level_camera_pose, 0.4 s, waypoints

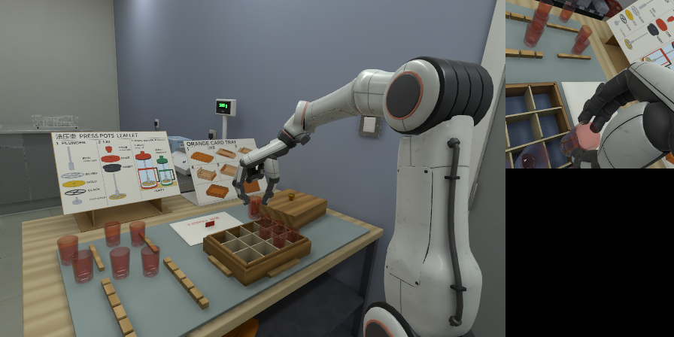R 26 272 763, 0 100 0, -100 0 7, 35, tips 22 39 176, 34 95 178, 9 94 178, -14 60 80, -31 60 73. Base. Camera 1278, 1 23 97, 100 -6 0
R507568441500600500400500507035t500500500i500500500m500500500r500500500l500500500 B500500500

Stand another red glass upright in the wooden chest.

R507572441500600500400500507020t501511498i499494499m500494498l501500500
